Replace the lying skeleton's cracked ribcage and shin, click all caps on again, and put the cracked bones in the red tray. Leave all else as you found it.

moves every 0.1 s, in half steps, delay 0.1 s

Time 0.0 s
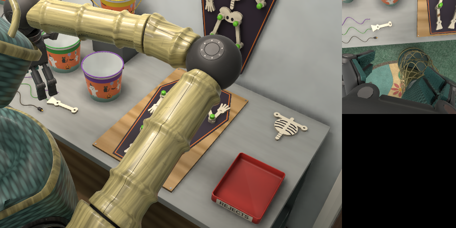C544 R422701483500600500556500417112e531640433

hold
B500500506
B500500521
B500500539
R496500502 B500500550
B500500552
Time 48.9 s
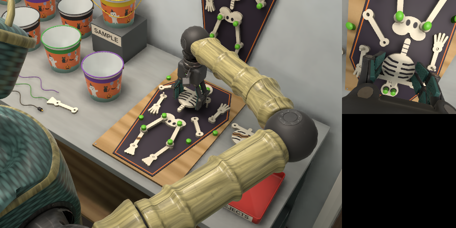C544 R531749526500600500417500556076e576674416

R501506501
R500508500
R500508500
R500508500
R500510500
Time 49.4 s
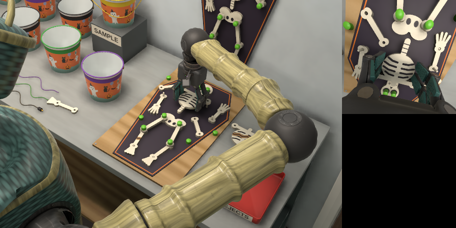C544 R531751526500600500418500557076e576675416

R500510500
R499508501
R499508501
R499510499
R500510500
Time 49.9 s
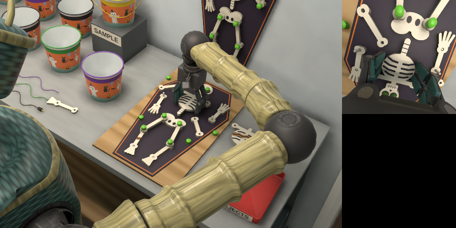C544 R531754526500600500418500557076e576676416

R500510500
R500508500e501514501
R500506500500500500514e503510497
R500504500
hold
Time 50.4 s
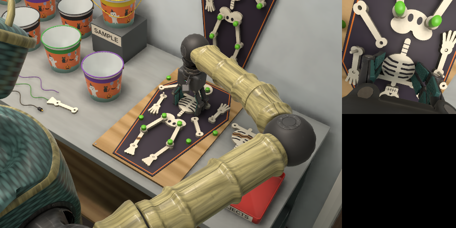C544 R531756526500600500418500557082e576678416

hold
hold
hold
R500480497500498500500
R500460492500494500500
R505452477500480500500
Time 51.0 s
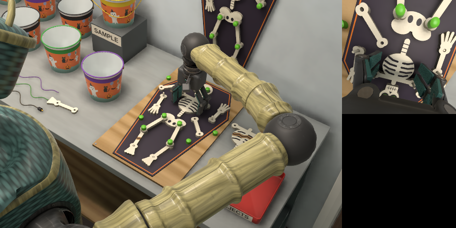C544 R531755526499600500418500557090e576678416

R509458462500464500460
R513474449500452500460
R513492440500446500460
R514500439500444500460e530506443
R516500437500444500479e527508446
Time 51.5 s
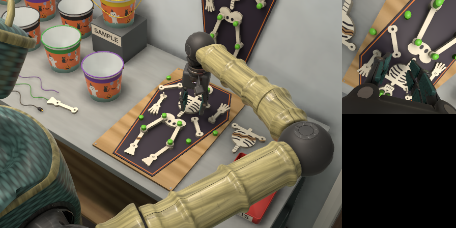C544 R534746513500600500402500520044e581673405

R514500444500450500500e524510449
R509500456497458500500
R505508472497474500500
R501514487500488500500
R501522496
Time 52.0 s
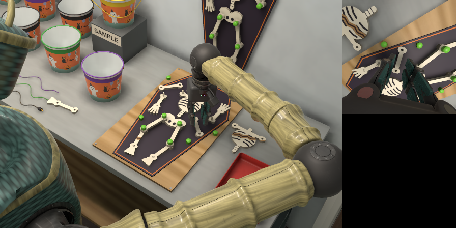C544 R537747502500600500401500483028e587675394

R500522500
R499514501
hold
R500500500
hold
hold
